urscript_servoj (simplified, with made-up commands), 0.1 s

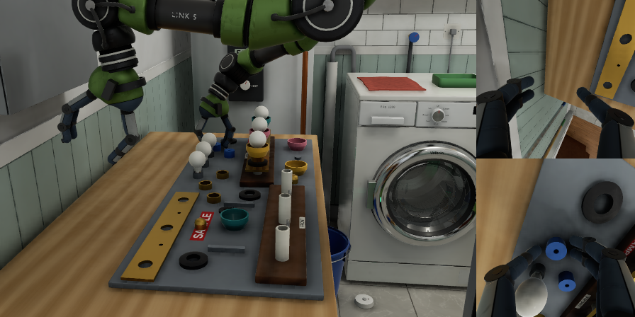R joints 25 33 33 44 -49 99, 624 -407 33, 0 0 -100, -86 -52 0, 44, tips 0 -31 145, 12 30 147, -12 30 147. L joints 0 36 61 0 -108 0, 726 221 225, 48 0 -88, -88 0 -48, 66, tips 0 42 146, 12 -41 147, -12 -41 147. Torso joints 749. Base. Camera 373 971 470, 12 -94 -33, -99 -13 -1
right: servoj([0.4318, 0.5693, 0.5706, 0.7732, -0.8619, 1.7298])
right: rq_move(167)
right: set_thumb([0.000, -0.031, 0.145])
right: set_index([0.012, 0.030, 0.147])
right: set_middle([-0.012, 0.030, 0.147])
left: servoj([0.0019, 0.6361, 1.0598, -0.0004, -1.8926, -0.0030])
left: rq_move(121)
left: set_thumb([0.000, 0.042, 0.146])
left: set_index([0.012, -0.041, 0.147])
left: set_middle([-0.012, -0.041, 0.147])
set_torso([0.749])
set_base([0.000, 0.000, 0.0000])

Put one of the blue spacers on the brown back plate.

right: servoj([0.4299, 0.5657, 0.5783, 0.7702, -0.8638, 1.7351])
right: rq_move(166)
left: rq_move(119)
left: set_thumb([0.000, 0.043, 0.146])
left: set_index([0.012, -0.042, 0.146])
left: set_middle([-0.012, -0.042, 0.146])
set_base([0.000, 0.000, 0.0002])
